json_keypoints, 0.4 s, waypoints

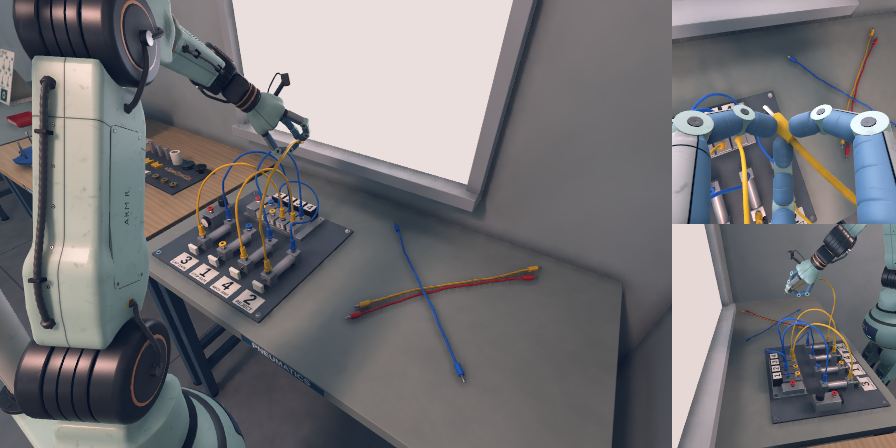R 572 167 330, 57 -38 -73, -66 -74 -13, 12, tips 0 -15 131, 12 6 132, -12 6 131. Base. Camera -50 -369 693, 65 46 -60, 57 -82 -1
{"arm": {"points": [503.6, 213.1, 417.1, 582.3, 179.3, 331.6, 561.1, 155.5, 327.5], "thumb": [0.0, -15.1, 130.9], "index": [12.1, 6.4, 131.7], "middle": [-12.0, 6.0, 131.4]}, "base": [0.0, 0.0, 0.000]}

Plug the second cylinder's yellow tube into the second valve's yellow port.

{"arm": {"points": [530.6, 342.9, 416.9, 609.0, 315.6, 329.7, 602.1, 296.9, 331.6], "thumb": [0.0, -14.9, 131.2], "index": [-0.6, 5.0, 123.8], "middle": [0.0, 5.0, 124.4]}, "base": [0.1, 0.0, 0.000]}
